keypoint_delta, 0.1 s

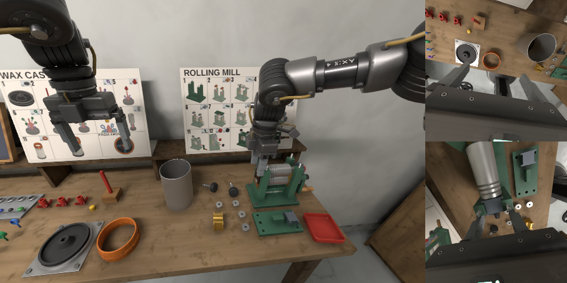R 149 346 410, 0 100 0, 10 0 -100, 52. L -268 205 322, 0 100 0, 100 0 10, 110. Base. Camera 497, 0 52 85, 100 0 0

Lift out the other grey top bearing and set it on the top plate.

R501503500500499499500499499 L500500500 B500500500
